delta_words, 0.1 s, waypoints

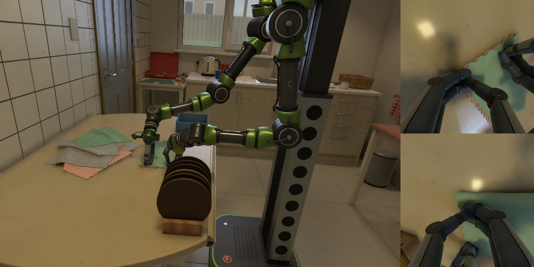R -206 549 1008, 0 94 -34, 3 34 94, 0, tips 0 0 142, 12 1 145, -12 2 145. L -109 550 1005, -29 94 19, -77 -35 53, 0, tips 0 -1 142, 12 -1 144, -12 -1 144. Base. Camera 1342, 2 36 93, 100 -6 0

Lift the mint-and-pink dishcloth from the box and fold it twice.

R down 1 tipaway 0t500515491i500486492m500487492 L right 2 down 2 cw 1 open 1t500484490i500512493m500512493 B501500500
